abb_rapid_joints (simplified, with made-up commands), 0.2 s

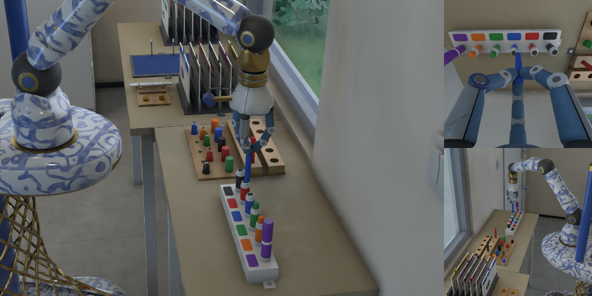R joints -6 33 -21 81 12 68 -98, 575 -70 202, -1 1 -100, 14 99 1, 7, tips 0 -9 146, 10 6 146, -11 6 146. Torso joints 509. Base. Camera 758 -1243 867, -18 85 -49, 98 22 3
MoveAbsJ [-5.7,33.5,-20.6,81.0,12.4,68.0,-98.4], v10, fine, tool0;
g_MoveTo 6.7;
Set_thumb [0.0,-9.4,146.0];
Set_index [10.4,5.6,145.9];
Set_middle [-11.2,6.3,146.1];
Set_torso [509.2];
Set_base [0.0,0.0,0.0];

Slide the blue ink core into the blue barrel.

MoveAbsJ [-4.4,34.8,-20.3,81.3,12.6,66.3,-99.6], v100, fine, tool0;
g_MoveTo 0.0;
Set_thumb [0.0,2.2,139.9];
Set_index [-5.0,-2.8,136.1];
Set_middle [4.7,-2.0,135.9];
Set_base [-0.1,-0.1,0.0];
